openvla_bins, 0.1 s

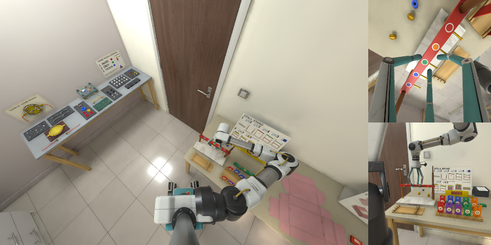R 270 204 1106, -2 53 85, -52 72 -46, 47, tips 0 -32 199, 25 15 199, -25 14 199. Base. Camera 1199, -1 -53 -85

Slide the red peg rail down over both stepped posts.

128 127 127 128 128 128 70 128 126 129 129 129 128 126 129 128 128 128 128
